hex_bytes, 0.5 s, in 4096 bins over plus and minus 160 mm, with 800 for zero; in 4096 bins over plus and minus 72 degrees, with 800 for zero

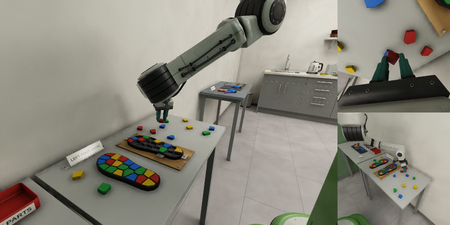R -31 342 862, -11 96 26, -93 0 -37, 28. Base. Camera 414, 1 33 94, 100 -3 0

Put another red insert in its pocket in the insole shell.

E6B85E6319667FACECFEC800800800
